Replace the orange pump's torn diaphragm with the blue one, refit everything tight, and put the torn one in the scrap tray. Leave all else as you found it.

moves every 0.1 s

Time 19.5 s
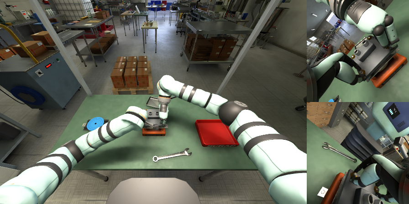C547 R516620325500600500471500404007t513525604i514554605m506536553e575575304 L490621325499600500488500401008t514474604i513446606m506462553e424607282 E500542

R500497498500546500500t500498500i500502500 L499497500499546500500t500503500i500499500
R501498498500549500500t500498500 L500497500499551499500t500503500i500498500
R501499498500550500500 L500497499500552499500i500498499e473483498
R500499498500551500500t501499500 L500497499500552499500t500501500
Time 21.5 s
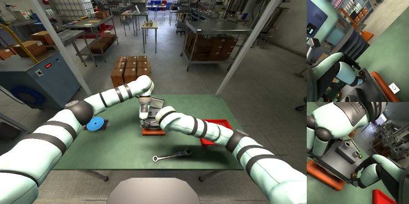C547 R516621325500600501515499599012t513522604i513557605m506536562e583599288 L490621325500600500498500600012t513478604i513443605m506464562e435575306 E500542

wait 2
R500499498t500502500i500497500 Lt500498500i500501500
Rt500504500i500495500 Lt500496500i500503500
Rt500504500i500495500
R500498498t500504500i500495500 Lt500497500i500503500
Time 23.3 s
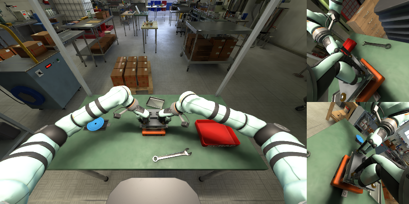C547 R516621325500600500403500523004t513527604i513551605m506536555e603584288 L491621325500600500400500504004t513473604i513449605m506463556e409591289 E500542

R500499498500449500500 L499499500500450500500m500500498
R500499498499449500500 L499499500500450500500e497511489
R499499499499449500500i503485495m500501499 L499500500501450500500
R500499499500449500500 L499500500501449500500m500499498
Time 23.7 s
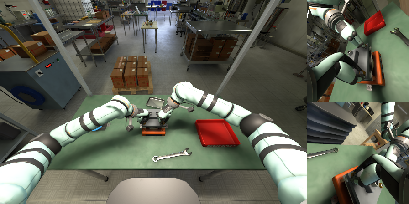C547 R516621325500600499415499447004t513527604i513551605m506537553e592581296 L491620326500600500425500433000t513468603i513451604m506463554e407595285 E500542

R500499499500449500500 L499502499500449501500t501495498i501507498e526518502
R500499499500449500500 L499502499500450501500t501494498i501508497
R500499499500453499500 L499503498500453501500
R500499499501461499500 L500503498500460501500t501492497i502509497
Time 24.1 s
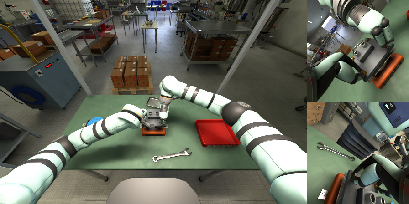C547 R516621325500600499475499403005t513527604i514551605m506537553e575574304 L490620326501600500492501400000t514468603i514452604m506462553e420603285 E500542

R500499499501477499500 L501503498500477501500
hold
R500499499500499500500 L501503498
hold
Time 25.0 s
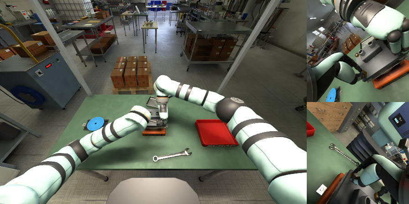C547 R516621325500600499495499400005t513527604i514551605m506537553e571572306 L490619326502600502514502401000t513469603i514453604m506462553e428608283 E500542

Lm500501503
Lt500498500i500501500m500501503
Lm499500503
Rt502514496i501486495
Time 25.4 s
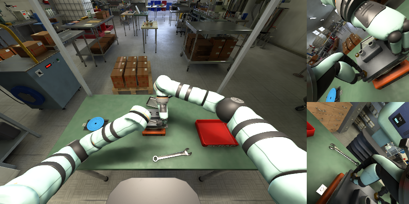C547 R516621325500600499495499400005t513527604i514551605m506537553e571572305 L490619326502600502514502401000t513468603i514454604m505463557e428608283 E500542

Rt501507498i500493498 L501502499499500501500t500499500i499500500
Rt500500499i501500500 L501505498498501502500t500505501i499495501m500500502
Rt500499500i501501500 L500506498t500510501i499490501
Rt500499500i500502500 L500506499499501501500t500512502i499489502m500500502
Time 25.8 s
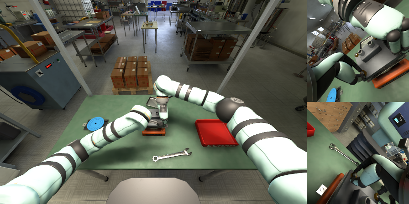C547 R516621325500600500495500400008t513524604i514552606m506537553e571572306 L490620326500600501513501401004t513474604i514450604m505463559e428608284 E500542

Rt500499500i500502500 L500505499t500509501i499487502m500500502
Rt500497500i500503500 Lt500504500i499490501m500500502
R500494498t500496500i500506500m500499504 L500495498t500502500i500497500m500500502
R500489498t500497500i499505499m500500505 L500489498m500500502
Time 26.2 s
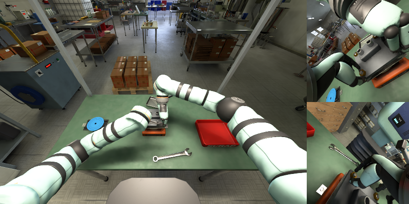C547 R516619325500600499495499400013t513521604i514557606m506537555e572572305 L490620325500600500512500401016t513480604i513439605m505463561e428608283 E500542

R500486498i499503500m499500506 L500486498i500502500
R500487499m499500505 L501486499
R500491499m500500505 L501490499
Rm500500502
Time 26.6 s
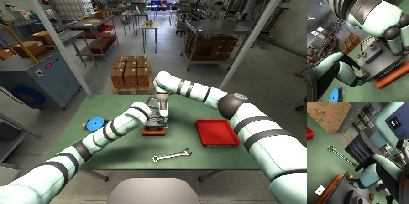C547 R516615325500600500495500400015t513521604i513559606m505537561e572568306 L490615326500600500512500401015t513480604i513441605m505463562e431608283 E500542

Rm500500502
hold
hold
R500503499 L500503498
R501508499 L500508498
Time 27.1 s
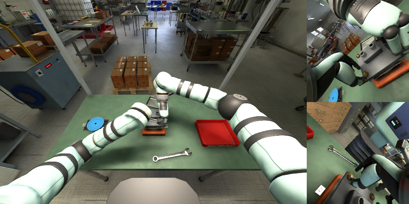C547 R516617325500600500495500400015t513521604i513559606m505536562e572569306 L490617325500600500512500401015t513480604i513441605m505463562e431608283 E500542

R501510499 L500509499
R500508499 L500508499
R500504499 L500504499
hold
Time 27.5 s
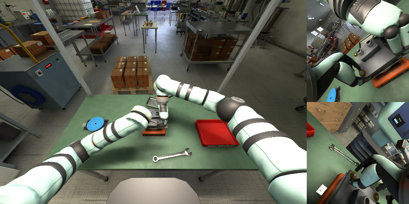C547 R516620325500600499495499400015t513521604i513559606m505536562e572571305 L490620325500600500512500401015t513480604i513441605m505463562e429608283 E500542

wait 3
Ri500498499 Lt500498500i500502500
R500499499500502500500t500505499i500493498m500500499 L500499499500501500500t501493499i501507499m500500499
R500498499500511500500t500501500i500498500m500500501 L500498499500511500500t500498500i500502500m500500501
R500498499500523500500t500505499i500495499m500500499 L500497499500523500500t501493498i501507498m500500499
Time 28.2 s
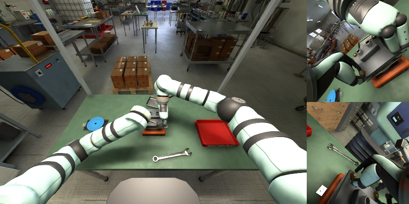C547 R516620325500600499488499401010t513523604i513555604m505536562e573572305 L490620325500600500505500400009t513476604i513445605m505463562e426606284 E500542

R500498499500536500500t501510498i501490498m500500497 L500497499500536500500t499502500i499498500m500500501
R500498499500546500500t500500501i500499500m500501500 L500497499499546500500
R500499498500550500500t499496501i499505501m500500502 L500497499500550499500t499504501i499496501
R500500498501551500500t499493502i498509502m500500502 L500498500500551499500t500502501
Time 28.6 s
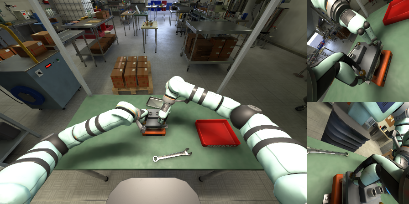C547 R516620325500600499430500428007t513525604i513553604m505537562e587577300 L490620325499600500444499417011t512477604i513444605m505463562e410597285 E500542

R500500499501552500500t500494501i499506501 L500498499500551499500e483485501
R500499499500552501500t500498500i500502500e532511478 L500498499499551499500
R500499499500551501500i500499500 L501498499499551499500e503489510
R500499499501551501500t500501500i500499500 L501498499499551499500
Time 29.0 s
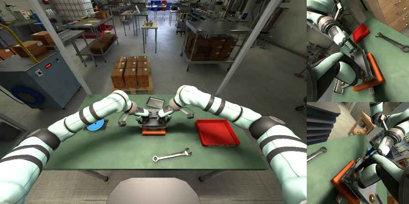C547 R516620325501600499400501500014t513521604i513557605m505537562e601581291 L490620325499600500402499480013t513478605i513443605m505463563e406591287 E500542

R500499499501550501500e513505488 L500498499500551499500
R501499500500549501500 L500499499500551499500
R501499500501550500500 L500499500500551499500
R500499500501550500500e484516503 L499499500500551500500
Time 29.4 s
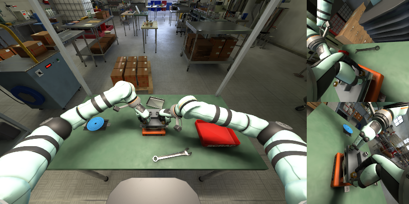C547 R516620325500600499428500569013t513521605i513557605m505537562e604583287 L490620326500600500417500556013t513478605i513443605m505463563e416585296 E500542

R499499500501551500500 L499499499500551500500
R499499499501551500500 L500500498500550500500
R500499498501547500500 L500500498500546500500
R500500498501539499500 L500499498500539500500
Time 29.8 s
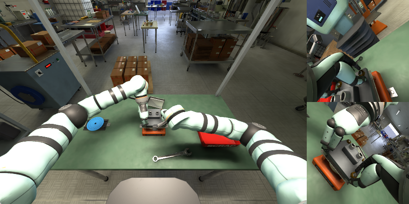C547 R516620325498600500495500600013t513521605i513557605m505537562e591591291 L490620325501600499478501598013t513478605i513443605m505463563e431577304 E500542

R499500499501523498500 L500499498501522501500
R499499498 L500499498501507501500
R500499498500501499500
hold
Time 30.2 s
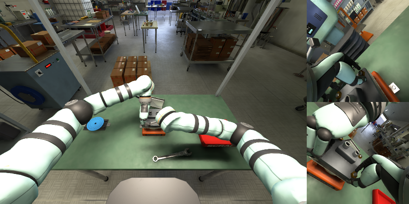C547 R516621325500600501515499599013t513521605i513557605m505537562e586593292 L490621325500600500498500600013t513478605i513443605m505463563e435574306 E500542

hold
Rt500506500i500495500 Lt500494500i500505500
hold
Rt500506500i500494500 Lt500494500i500505500
Rt500502499i500497499 Lt500497499i500502499
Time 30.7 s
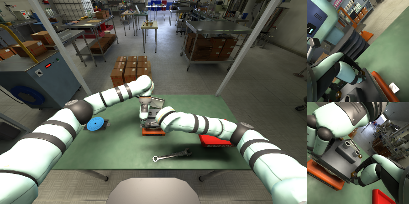C547 R516621325500600501515499599007t513526605i513554606m505537562e586592292 L490621325500600500498500600007t513475605i513447605m505463563e435574306 E500542

R499498499t501507497i502492497m500500498 L500499499t501492497i501506498m500500499
R499498499500498500500t501513495i502487495m500500497 L500499499500498500500t501487495i502511496m500500497
R499498499500489500500t502515495i503486495 L499498499500488500500t501484494i502513495
R500497499500477500500m500500497 L499498499500477500500t501486495m500500497e487512493
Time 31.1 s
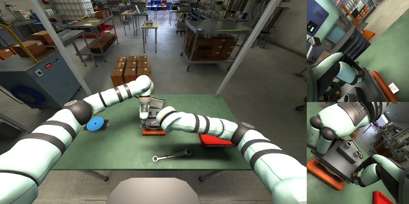C547 R516621325500600500508500600005t512527604i513552605m505537560e587592291 L490621325500600500490500599004t512473604i513448605m505463560e434575305 E500542

R500497499499464500500i502487495 L500498499500465500500i502513496m500500497
R499498499499455500500m500500497 L500498499500455500500
R499498500500451500500 L500498499500451500500t502486496i502514495m500500497
R500498499500449501500 L500498498500450500500
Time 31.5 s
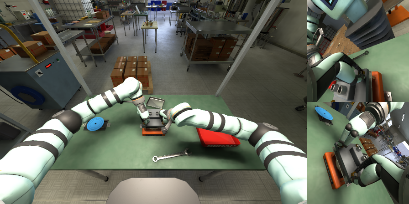C547 R516621325501600500447501585004t513527604i513551605m505537557e600586288 L490621325499600500432500574004t512473604i513448605m505463557e421583299 E500542

R499498499499449501500i502487496m500500498 L500498499500450499500e468518477
R499498499499450500500e506487503 L500498499501449499500i502513495m500500498
R499498498500451501500 L499498499501450500500
R499499498500449501500m500500498 L499498499500450500500e481510482
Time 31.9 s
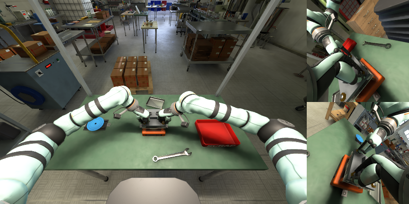C547 R516621325500600500403500524004t513527604i513551605m505537555e604580289 L491621325499600500400499505004t512473604i513448605m505463555e408589290 E500542

R499499498500448500500 L500498500500450500500t502486495m500499498
R499499498499448500500 L499498500500449500500e497510490
R500499498499449500500 L499498500500449500500
R500499498500449500500 L499499500501449500500
